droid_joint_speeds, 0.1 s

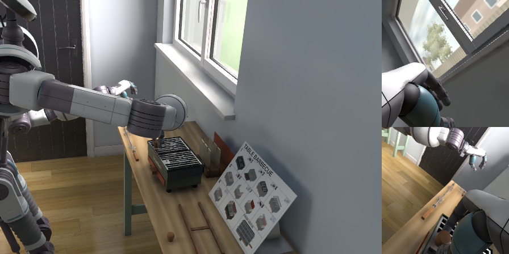R joints 91 37 -103 95 112 -45 -51, 618 -9 159, -1 1 -100, -9 100 1, 13, tips 20 35 153, 23 81 154, 9 56 87. L joints 4 26 9 111 -31 -44 56, 649 550 184, 60 41 -69, -56 -40 -73, 24, tips 22 -36 153, 30 -80 155, 6 -81 155. Torso joints 561. Base. Camera 43 -1601 1053, 38 82 -43, 92 -39 7

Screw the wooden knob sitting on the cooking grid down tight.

[-0.01, 0.00, 0.00, -0.01, 0.01, -0.01, -0.01, 0.85, -0.035, 0.005, 0.000, 0.042, -0.006, -0.003, 0.000, 0.000, 0.000, 0.01, 0.00, -0.01, -0.01, 0.00, 0.00, 0.00, 0.79, 0.000, 0.000, 0.000, 0.000, 0.000, 0.000, 0.000, 0.000, 0.000, 0.000, 0.000, 0.000, 0.00]
